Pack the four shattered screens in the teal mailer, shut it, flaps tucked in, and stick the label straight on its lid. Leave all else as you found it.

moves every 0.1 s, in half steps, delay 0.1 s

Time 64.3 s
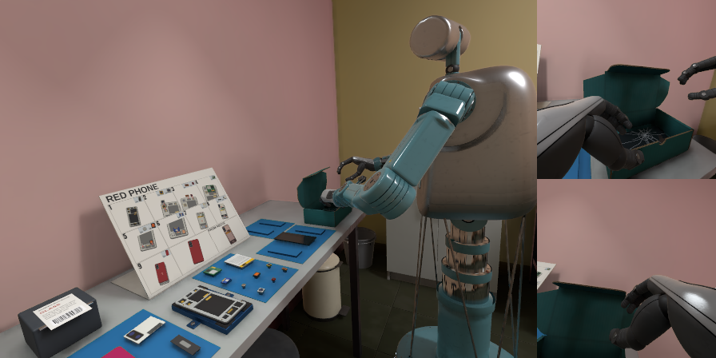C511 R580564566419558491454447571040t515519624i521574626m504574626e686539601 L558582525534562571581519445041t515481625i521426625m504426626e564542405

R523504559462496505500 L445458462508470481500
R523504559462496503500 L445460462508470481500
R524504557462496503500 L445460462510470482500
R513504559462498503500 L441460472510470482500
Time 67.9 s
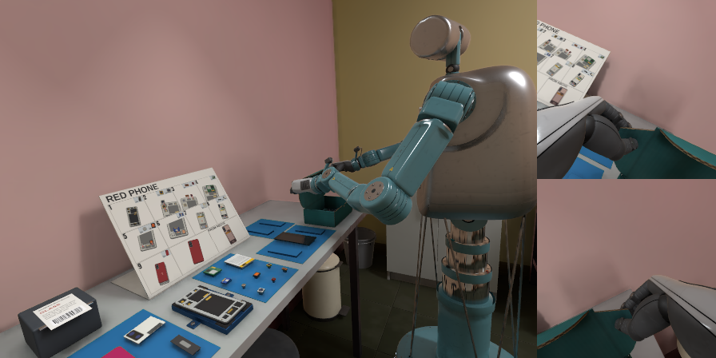C511 R564569588417542464460500592000t515537623i520549624m503553625e682540601 L526569533502543590600500497000t515462623i521449624m505446626e569554420

R505500495500516500500 L507500497500484500500
R506500493500514500500e494510492 L509500498500486500500
R506502491500514500500 L513500499500486500500
R507502487500516500500 L515500499500486500500
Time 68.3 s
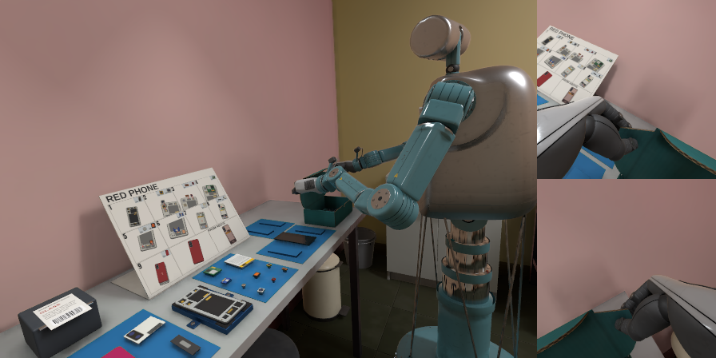C511 R565569588414542472469500595000t515537623i520550624m503553625e682542599 L527569533493542590600500507000t515462623i521449624m504446626e572558421

R508502485500516500500 L516500500500484498500e519518515
R506502485500514500500 L516500502500486498500e519516517
R504502482498514500500 L518500502500486500500e525518518
R505502481498514500500m501492496 L519500505500486500500
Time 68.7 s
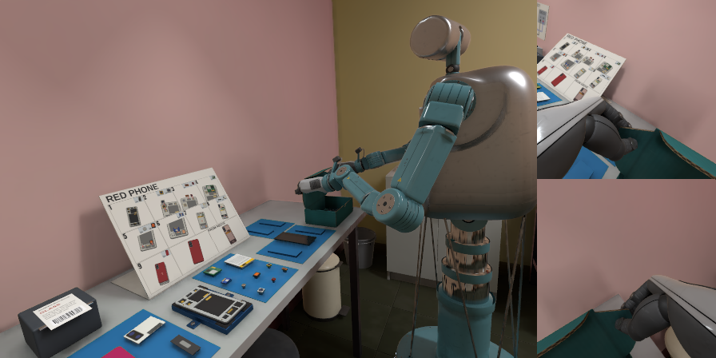C511 R566569586411542482480499598000t515537623i520550624m503553625e680545597 L529569532484543589598500518000t515461623i521449624m504445626e577562424

R505502481500514500500 L519500505500486500500
R503502480500512500500 L519502507500486500500t503486495m500509495
R501502480498512500500 L519502508502486499500
R497502479498514500500 L520502511502488499500
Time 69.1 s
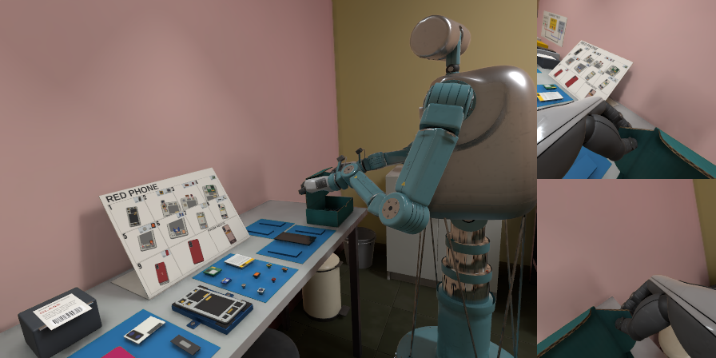C511 R568569583410542493492499600000t515537623i520550624m503552625e677550592 L532569531472543586595501531000t515461623i521448624m504445625e584566429

R497502479500514500500 L520502513500488500500
R495502478500512500500 L520502513500486500500
R497502479500512500500t501515495m501496498e474514479 L520502513500486498500
R496502481500512500500 L518502512500490498500
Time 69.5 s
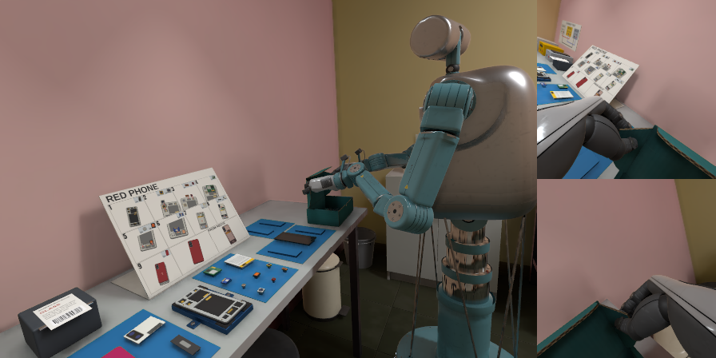C511 R568569581409542502502500600000t516537623i520550625m504550624e674554588 L535569532464542583592501539000t516461623i521448624m504447625e588568433

R496502483500508500500 L514500511500492500500
R497502487498504500500 L510500511t501486495m501506498
hold
Rt499516494m500497499
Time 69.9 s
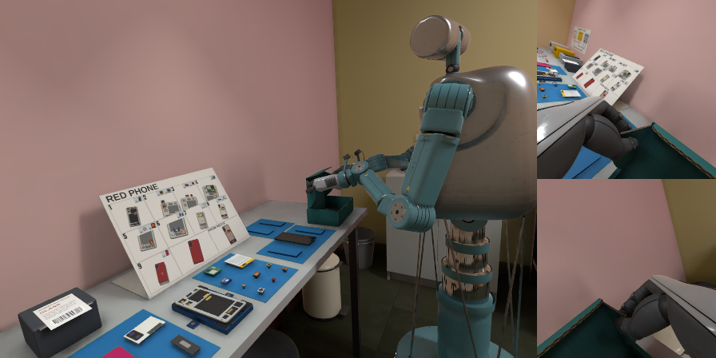C511 R568569579410542509510500600000t516537624i520551625m504550624e670556585 L537569533458543580589500546000t516461623i521449624m504448624e591570438

hold
R497502493t499514495i500490496m500498499 Lt501487495i500508497m500504498
R501506488500496500500t498512495i500491496 L510502509500498500500t500489496i500507497
R505510481501496502500t498511496i500492497m500499499 L519504508500494500500t500490497i500506498m500503499
R510516476503496505500t498509497i500493497m500499500 L528504511502492500500t500492497i499505498e518506519
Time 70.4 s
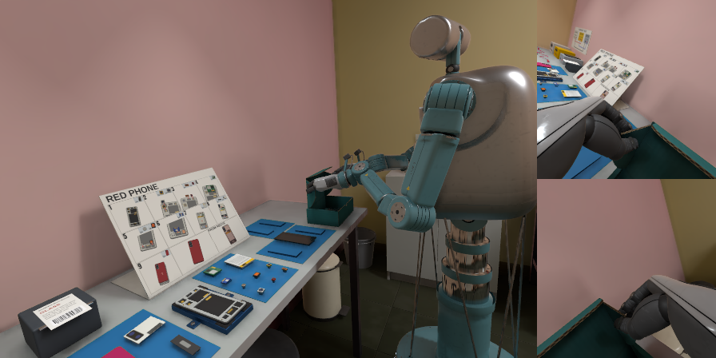C511 R568569578410542509510500600000t516537624i521551625m504550624e670556585 L537569533457543580588501547000t516461624i521448624m504448624e592570438

R513520472503496505500m500499500e519518482 L532506512502492500500m500502499
R512522476503496505500t497508497e522520478 L535512510503496503500t499493498i499505498
R509520480503496505500t497507497i499492497e519518480 L535516508505500505500i500505498
R504516484e511510488 L532516505504502507500t499494498
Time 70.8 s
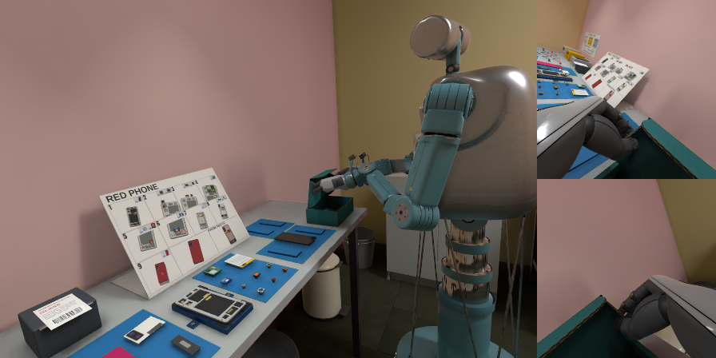C511 R571571575408538510510497599000t517537624i522553625m504551625e674559581 L542570533451541577585501553000t516462624i521446625m504447625e597571441

Re503504495 L525516506503504505500
Rt498508498i499492498 L517514508501506502500
Rt498508498 Lt499495499
Rm500499499
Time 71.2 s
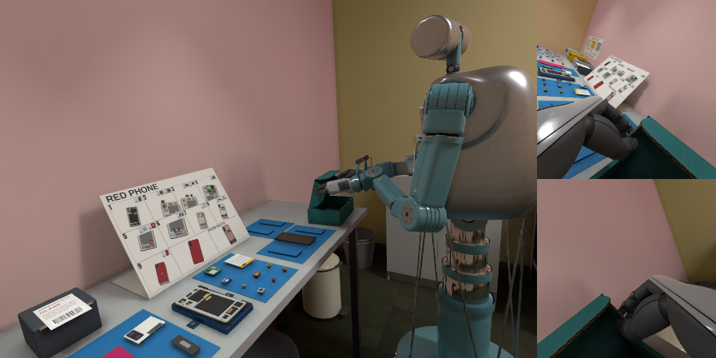C511 R572572574407536511510496599001t515536624i521553625m504551625e676560580 L546572532448536578584504554001t516461624i521445625m504446626e600572439

Ri499492497
hold
R495514485500494500500 L512516511500504500500
R501520480501494504500 L518524510501504502500
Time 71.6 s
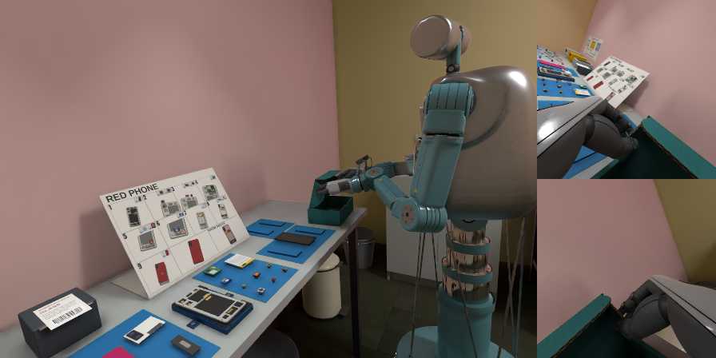C511 R572572574407536511510496599001t515536624i521553626m504551625e676560580 L546572532448535578584504554001t516461624i521445625m504446626e600572439

R506528477503494507500e518516477 L525532508503506505500
R507534477504494507500e524522469 L526536504504506507500
R509538480504494507500 L522540503504506507500t501493497i499508498
R508540481504494507500 L520542503503506507500
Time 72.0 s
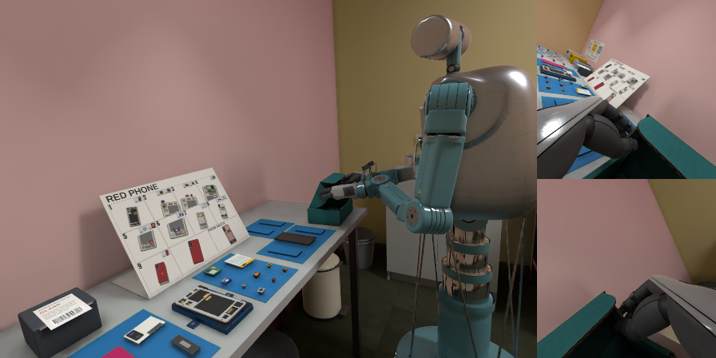C511 R575576572405529512511493599003t514536624i521555627m504551625e679563576 L550576531446528579583507555002t514462624i522444625m504445626e602572436

R508538485503494505500t502507498i499489496m500498499 L516542502503506505500
R510538486503494503500 L515544499501506502500
R507534489501496502500 L511540498500504502500
R502528490t504508498e512508482 L509534498500504500500
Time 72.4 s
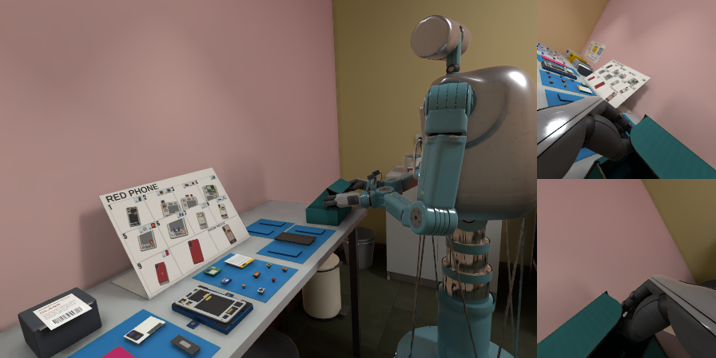C511 R578583571404523513511489599003t512535624i522555626m504551624e683565573 L553582529445523580583510554002t515462624i522444626m504446625e604573434

R500520492e512506484 L506526501
Lm500503499
R496506493500496498500t506509498i498489496
R495504495
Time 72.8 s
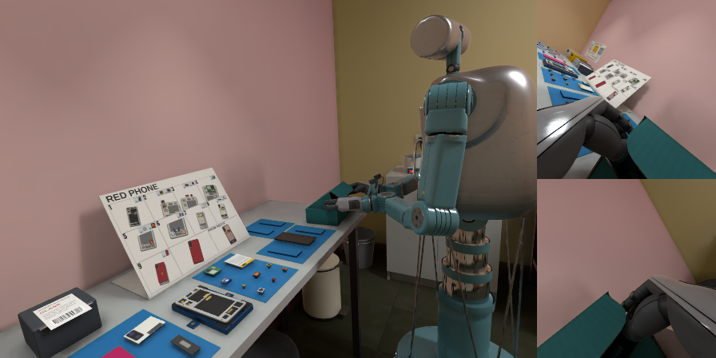C511 R579586570403522513511490599003t512534625i522554626m504550624e684566570 L553585528445521581583511554002t514462624i522444626m504446626e604572433

hold
Rt504507498i499492497 Lt503491497i499508497m500503498
Rt501502499i500497499 L503508507499498498500t503490497i498509497
Rt500499500i500501500m500501500 L503508507499494496500
R495502495499496498500t500499500i500501500m500502500 L503508507499486494500
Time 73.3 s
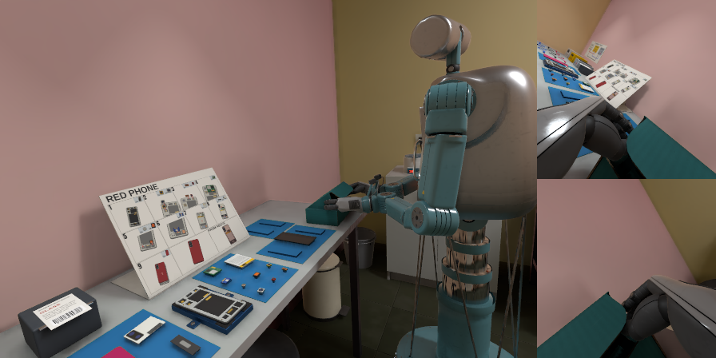C511 R579586570403522513511489599003t513534625i521555626m504550624e684566570 L553585528444521580583511555001t514462624i522445626m504447625e604572434

R499502496t500498500i500502500m500503500 L501508506501480494500
R511498496t500497500i500501499m500503500 L501508506501482496500t504490497
R528494496t500495500i500505499m500508501 L499506504501486496500
R548486495501492494500t501491500i499513499m500511500 L499506504
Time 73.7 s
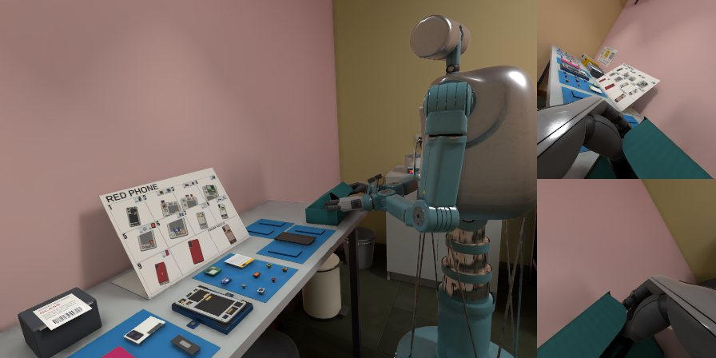C511 R580586570403523512509490599010t513532625i522560627m504553624e685566571 L553586529435521573576508565000t515462624i521447625m504447625e609573440

R564480497504484491500t502488500i499517498m500517500
R557478501507476487500t502492500i499511499m500515500
R542478506508470483500t501497500i500502500m500509501 Lt501490497
R530478505509468480500i500498500m500502500e537440568
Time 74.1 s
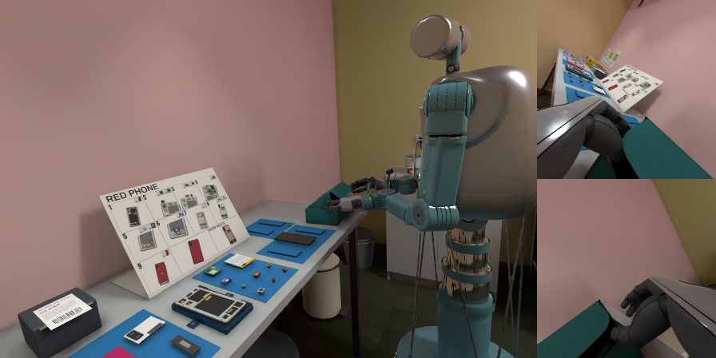C511 R592582568405530500495486599037t514521625i521575625m504572625e700557581 L553586529433521571573507568000t516462624i520447625m504448625e609573442

R522476501511470480500e527440562
R506474493515472479500t501501500i500499500
R489470485518474477500
R478470478520476478500
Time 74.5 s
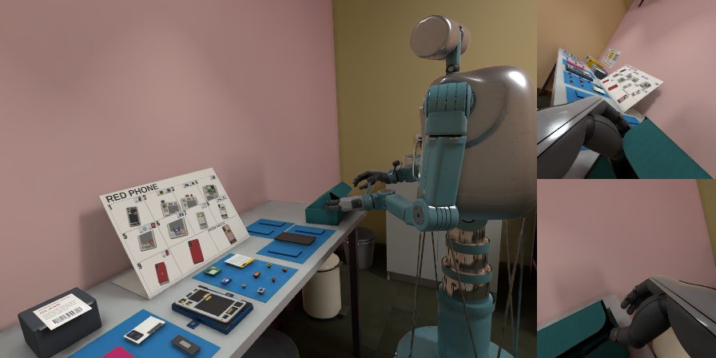C511 R596577567411543485474481595036t515521625i521572625m504572625e703549590 L553586529433521571573507568000t516462624i520447625m504448625e610573442

R474470478522476478500 Lt500490496i500506497m500501500
R473470477522476478500
R473468475520476476500
R473468475520476476500 L500504500498500500500
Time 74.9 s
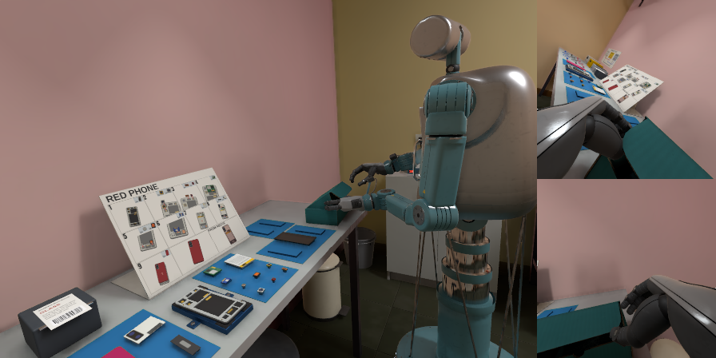C511 R591571562425562477452473583035t515522625i521572626m504572625e695544596 L553586529433521571573507568000t516462624i521447625m504447625e610573442

R471470475522476476500e441480523
R466476471522476478500e430482518
R458480468523476479500
R445492462525476481500
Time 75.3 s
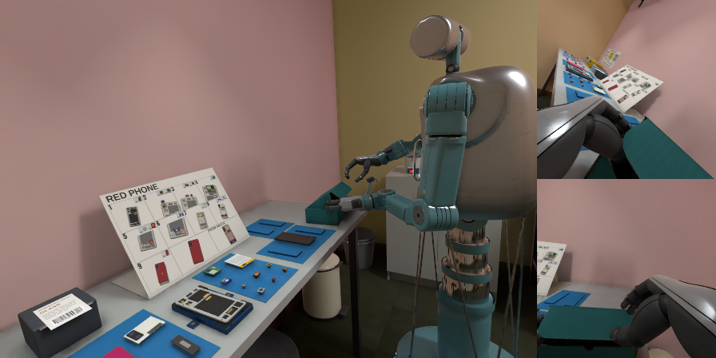C511 R586566557439576476436471571035t515522625i521572626m504572625e685541600 L553586529433521571573507568000t516462624i521447625m504448625e610573442

R432504457525478483500
R430514457524480485500e402498479
R437518463522482487500
R460522476514488493500
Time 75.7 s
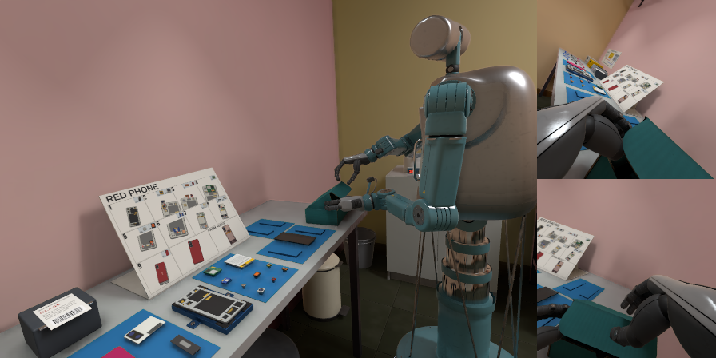C511 R573567549453587482422469554035t515522625i521572626m504572625e665541597 L553586529433521571573507568000t516462624i521447625m504448625e610573442

R484526490505494497500
R499518498 Lt499490497
hold
hold
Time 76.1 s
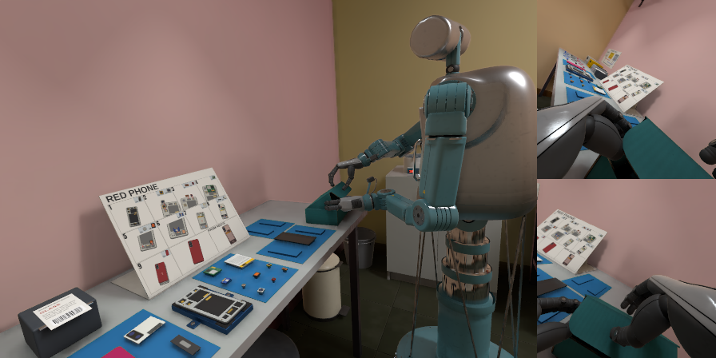C511 R568571546458589485417469547035t515522625i521572626m504572625e659541595 L553586529433521571573507568000t515462624i521447625m504448625e610573442

hold
R498500501 Lt500495498i500503499
Lt500501500i500501500m500501500
R498498501500498498500 Li500499500m500499500
R498498501499498498500 Lt500501500i500498500m500498500
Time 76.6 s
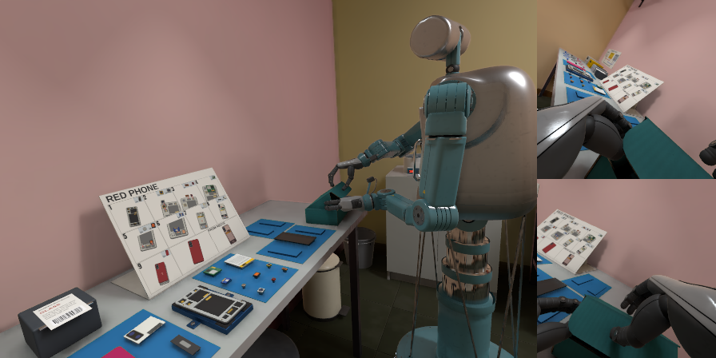C511 R568571546458590485417469547035t515522625i521572626m504572625e659541595 L553586529432521571573507568002t515464624i521446625m504448625e610573442

R498498501499498498500 L500504502t500502500i500497500m500497500
R498498501499498498500 Lt499503500i500497500m500496500
R498500501 Lt499509500i500491500m500489500
R498502501500498500500 Li500491500m500489500
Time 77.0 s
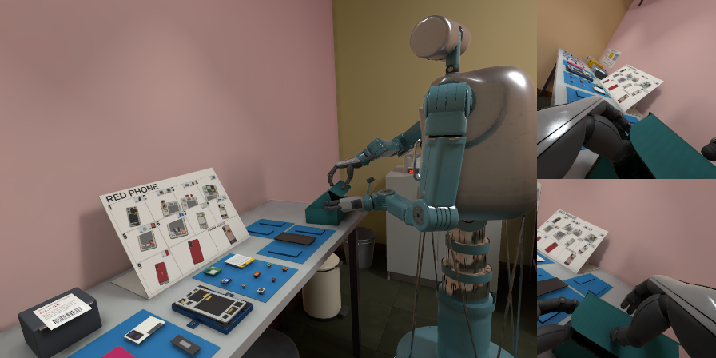C511 R567571546460590483416471546035t515522625i521572626m504572625e659540596 L553586529433522571573507568007t515466624i521443625m504444625e610573442

R498500500500498500500 L507500497
R500500500m500500501 L516500492i500496500
L528500486
R500502500 L535500482e511500478
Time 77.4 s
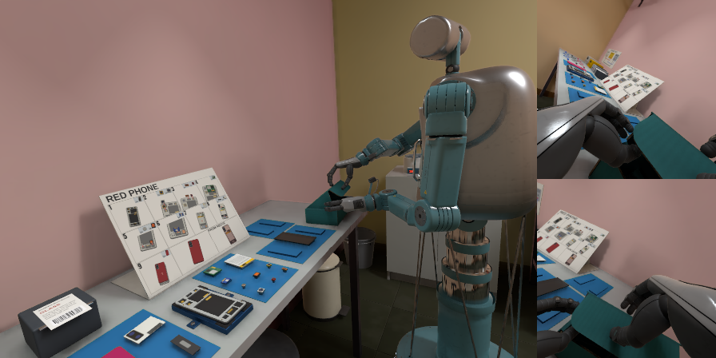C511 R567571546460590483416471545035t516522625i521572626m504572625e659540596 L555586528433522571573507568023t515473624i521435625m504434625e610573441

Rm501500500 L538498476496506499500
L537496474495510497500
L526498477495510497500
L515498487496508499500
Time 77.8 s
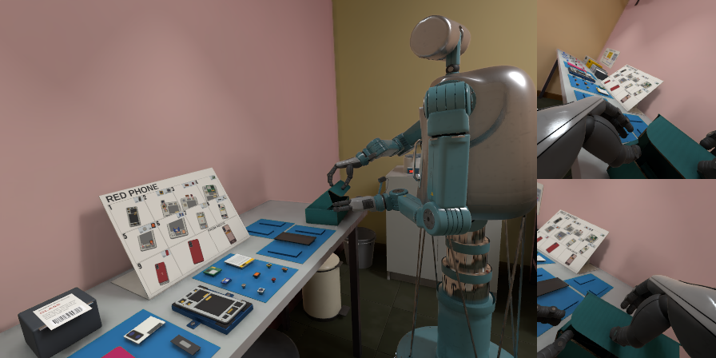C511 R567571546460590483416471545035t516522625i521572626m505572625e659540596 L563586522437525574577508563024t515473624i521434625m504434625e613573432

hold
Rt499500500 L502500499
hold
Rt499500499m499499500
L498500500t500497500i500501500m500502500
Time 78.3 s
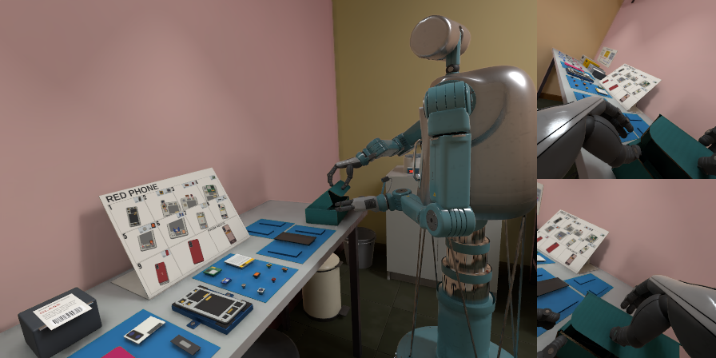C511 R567571546460590483416471545035t515522625i521572626m505572625e659540596 L564586522438526574578508562024t515473624i521434625m504434625e613573431

L493500494498504500500t500495500i500503500m500505500
L489498487495510497500
L479498475491516494500i500503500m500503500
Rt500500501 L469496464485524492500t500498500i499500500
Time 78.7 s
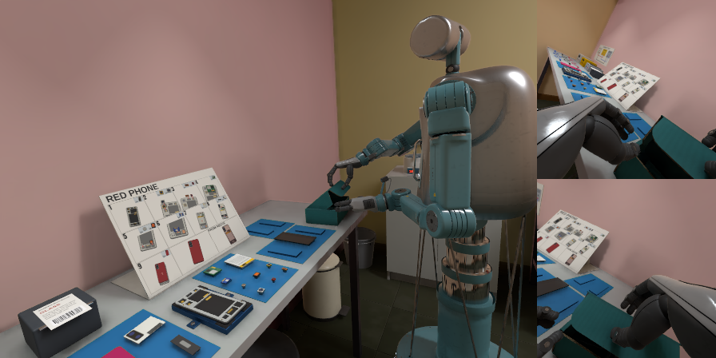C511 R567571546460590483416471545035t515522624i521572626m504572625e659540596 L563585520443529577581509558016t515469624i521437625m504438625e612573428

L462494460483528492500t501494498i500503499m500501499
L459492466484530490500t501500500i500499500m501500500e433466425
L451494489481530492500t500497499i500502500m500501500e423466451
L441496515481532493500t500494499i500504500m500502500e418468481
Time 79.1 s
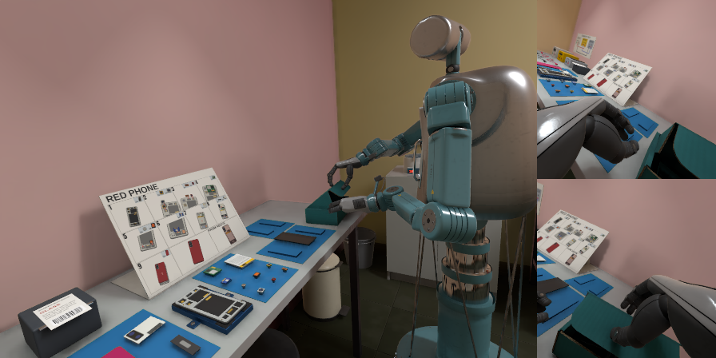C511 R567571546460590483416471545035t515522625i521572626m504572625e659540596 L555585513461541582592509539012t516466624i521438624m504439625e601568413

L434498534481530493500t501491497i500506498m500503499e415470503
L433500542481530493500t500503501i500499500m500499500e412468514
Rm501499500 L432500546481532493500i500497501m500498501
Rt501500499m501499499 L429502547479532493500
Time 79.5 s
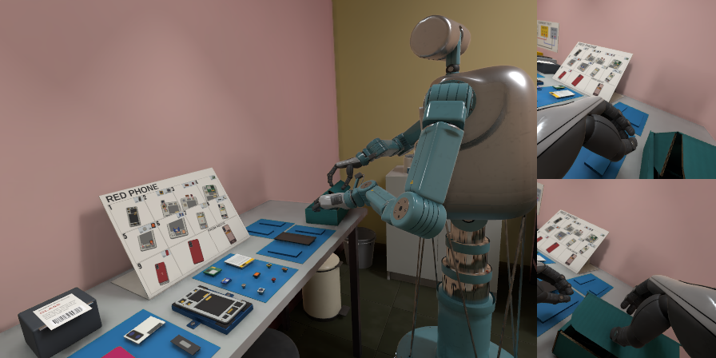C511 R567571546460590483416471545035t515522625i521572626m504572625e659540596 L542585520482554582598509516006t516462623i521441624m504440624e583561412

L429502547479530493500i500499501
L431502548481530493500
Rm500499500 L434502546481530493500e420440545
Rt499500500 L439502551481530493500
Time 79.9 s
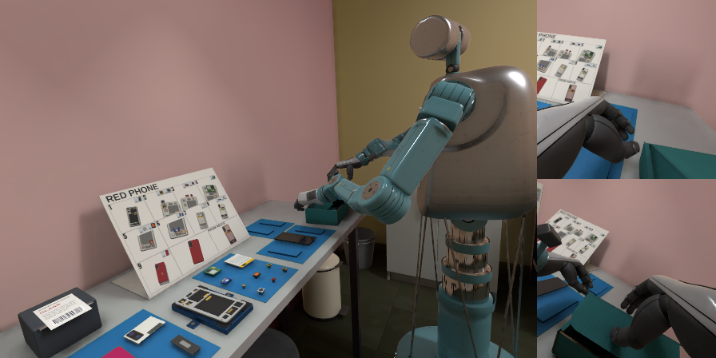C511 R567571546460590483416471545035t516522624i521572626m505572625e659540596 L527586532505567574599505489014t515467624i521439625m504439625e562549422

L458510566481530495500
L485522583482528498500
Rt500500501 L509530591485524501500
L528532589487520501500
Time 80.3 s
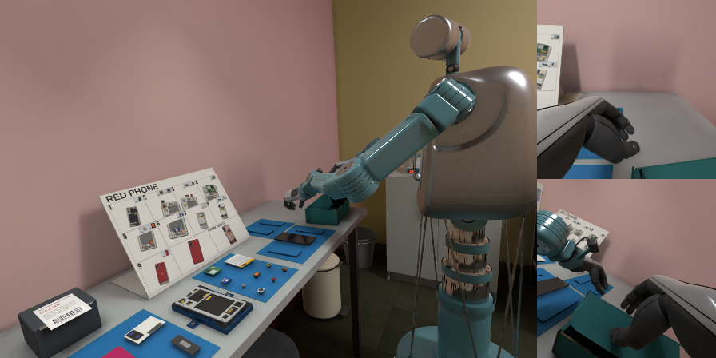C511 R567571546460590483416471545035t515522624i521572626m505572625e659540596 L522589545519575563596501471014t515467624i521439625m504439625e554542435

L533528571491516502500
Rm499499500 L529520552495510503500
R500502500501500502500 L524514528498504501500
R500504498503500505500m499499501 L518508512e503500513
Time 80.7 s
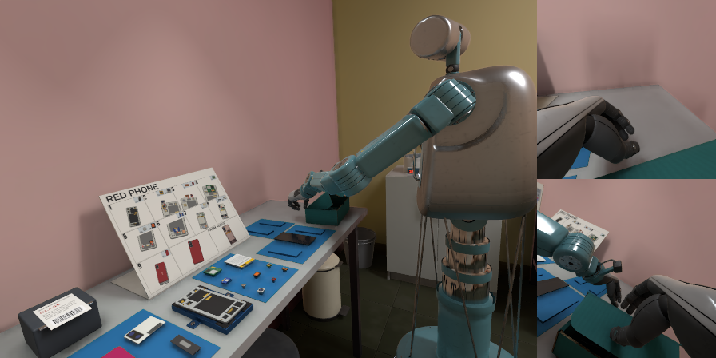C511 R567571546460590483416471545035t515522625i521572626m504572625e659540596 L529595559524579557592500461014t515467624i521439625m504439625e555542451

R502506499504500509500t499500500 L509504504e499498504
R502508500504500511500 Le498500501
R501508502506500510500
R500508500506500510500m500501500
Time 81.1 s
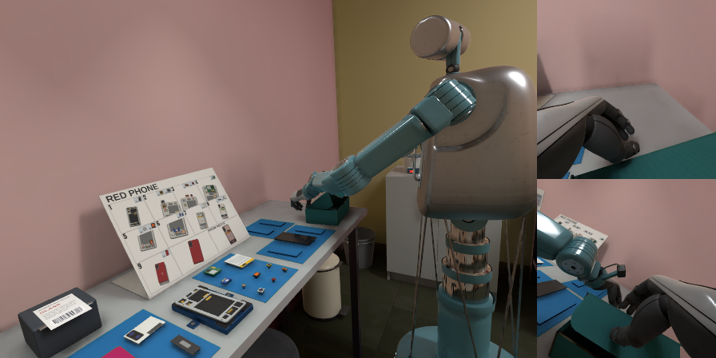C511 R567572546454588485418464544035t515522625i521572626m504571626e661542595 L531596560524579557592500461014t515467624i521439625m504439625e555542453

R500508500506500510500
R502510500505500512500t500500499
R501510502505500512500m501501500
R500510502506500510500
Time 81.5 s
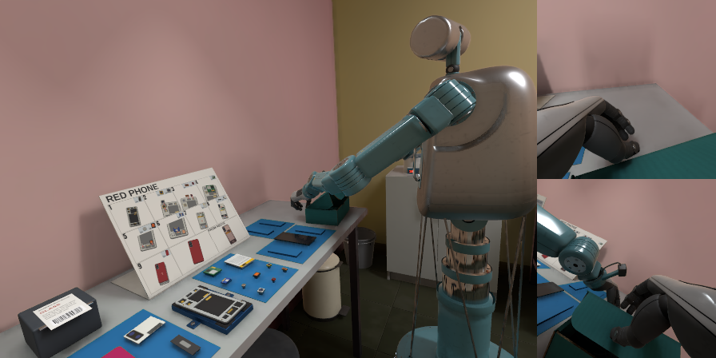C511 R567573546447584490421455542035t515522624i521572626m504571625e664545594 L531595560524579557592500461014t515467624i521439625m504439625e555542453

R500510502506500510500
R500508502505500512500m500501500e509506496
R501508502504500511500
R500510502504500509500
